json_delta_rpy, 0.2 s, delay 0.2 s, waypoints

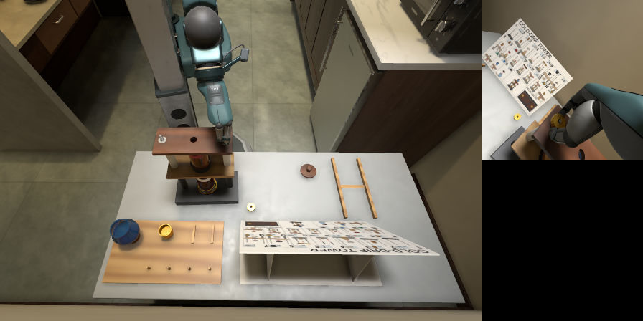R 36 -476 322, 0 0 -100, -8 -100 0, 14, tips 16 26 124, 15 67 125, 7 45 69. Base. Camera -9 -842 787, 12 52 -85, 97 -24 -1

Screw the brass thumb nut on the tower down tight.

{"arm": {"position": {"x": -0.3, "y": 0.1, "z": 0.6}, "rotation": {"roll": 0.1, "pitch": -0.1, "yaw": 0.6}, "grip": 0.16, "thumb": {"thumb_x": -13.9, "thumb_y": 1.3, "thumb_z": 0.0}, "index": {"index_x": 13.0, "index_y": -1.0, "index_z": 0.0}, "middle": {"middle_x": 0.0, "middle_y": 0.0, "middle_z": -0.4}}, "base": {"forward": -0.3, "left": 0.0, "turn_left": 0.1}}
